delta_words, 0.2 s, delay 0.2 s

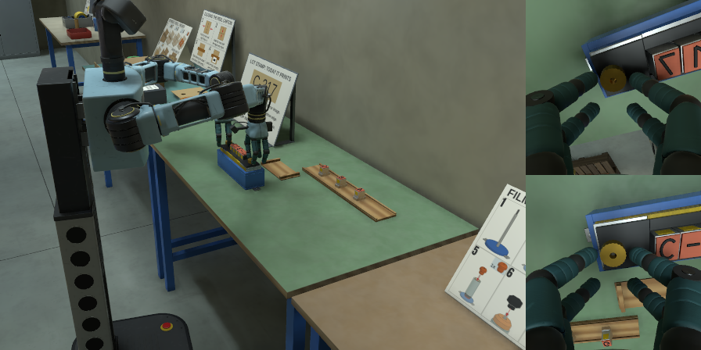R -21 723 1681, -1 100 0, -33 0 95, 30, tips 19 -23 131, 19 23 131, -19 23 131, -19 -22 131. L -143 724 1841, 0 100 0, 13 0 -99, 30, tips 18 23 131, 19 -23 131, -19 -23 131, -19 23 131. Base. Camera 826, 0 42 91, 100 0 0

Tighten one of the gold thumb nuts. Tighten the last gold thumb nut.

R left 4 down 1 away 7 ccw 28 close 1t500499500i500500500m500500500r500501500 L right 3 near 8 ccw 28 close 1t500500500i500500500m500500500r500500500 B500500500
